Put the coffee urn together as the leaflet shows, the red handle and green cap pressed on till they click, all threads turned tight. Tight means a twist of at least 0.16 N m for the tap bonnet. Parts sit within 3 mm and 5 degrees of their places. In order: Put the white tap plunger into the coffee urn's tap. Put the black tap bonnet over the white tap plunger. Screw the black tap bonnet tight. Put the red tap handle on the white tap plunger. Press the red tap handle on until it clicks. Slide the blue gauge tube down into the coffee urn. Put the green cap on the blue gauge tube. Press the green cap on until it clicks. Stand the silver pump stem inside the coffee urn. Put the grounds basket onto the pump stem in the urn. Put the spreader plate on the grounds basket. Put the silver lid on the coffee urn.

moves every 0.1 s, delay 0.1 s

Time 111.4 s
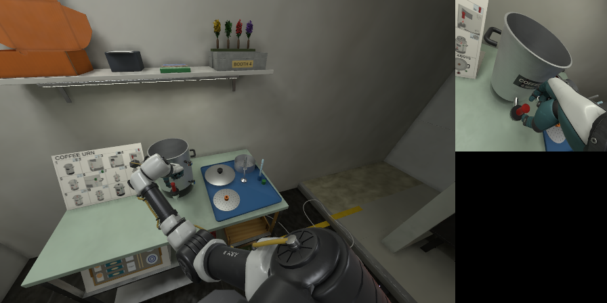C535 R435637376491600502513499599019t515523624i515572626m506543574r490540566l478539559e482620292 E454535

R500496498499500495500
hold
hold
R500498499500500500500t500504500i500494500
hold
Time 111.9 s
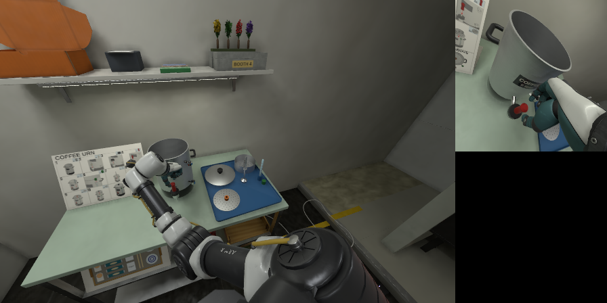C535 R435636376500600500513500599019t515523624i515572626m506543574r490540566l478539559e480617293 E454535

Rt500504500i500494500
R500498498t499504500i500494500
Ri500494500
Rt500504500i501493500
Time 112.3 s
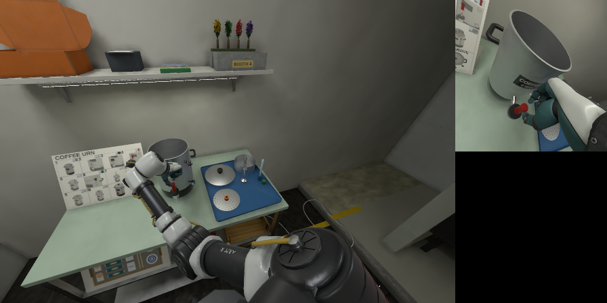C535 R435636376500600500513500599011t515528624i515564626m506543574r490540566l478539559e480617293 E454535

Rt500504500i501493500
Rt500504500i501493500
Rt500504500i501493499
Rt500504500
